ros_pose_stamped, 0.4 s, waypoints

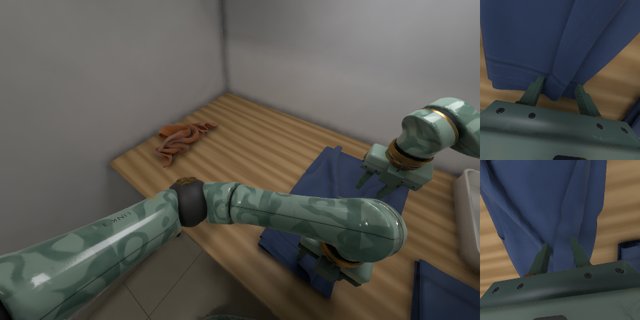R 488 -303 870, 4 -1 -100, -51 -86 -1, 40. L 306 -151 813, -1 -1 -100, -51 -86 1, 60. Base. Head 7 47. Camera 194 9 1260, 67 8 -74, 12 -99 0
right_pose: {position: {x: 0.4883, y: -0.3029, z: 0.8697}, orientation: {x: 0.965, y: -0.263, z: 0.020, w: 0.001}}
right_gripper: {position: 0.0396}
left_pose: {position: {x: 0.3062, y: -0.1506, z: 0.8132}, orientation: {x: 0.965, y: -0.262, z: -0.002, w: 0.005}}
left_gripper: {position: 0.0603}
base: {forward: 0.0000, left: 0.0000, turn_left: 0.000}
head: {pan: 0.120, tilt: 0.828}

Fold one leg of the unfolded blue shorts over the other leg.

right_pose: {position: {x: 0.4789, y: -0.2919, z: 0.8637}, orientation: {x: 0.965, y: -0.263, z: 0.005, w: -0.002}}
left_pose: {position: {x: 0.3066, y: -0.1511, z: 0.8125}, orientation: {x: 0.965, y: -0.261, z: -0.002, w: 0.006}}
base: {forward: -0.0001, left: -0.0003, turn_left: 0.000}
